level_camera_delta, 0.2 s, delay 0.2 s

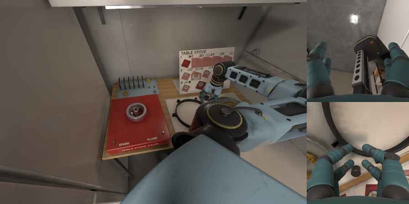R 332 476 448, -1 100 0, -89 -1 45, 16, tips 19 -16 131, 19 16 131, -19 16 131, -19 -16 131. L -377 263 -363, -1 100 -8, -28 7 96, 112, tips 19 66 131, 19 -66 131, -19 -66 131, -19 66 131. Base. Head -50 47. Camera 1396, 0 74 68, 100 0 0

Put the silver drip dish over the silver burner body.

R579513518500491499501t500500500i500500500m500500500r500500500 L500500500 B500500500
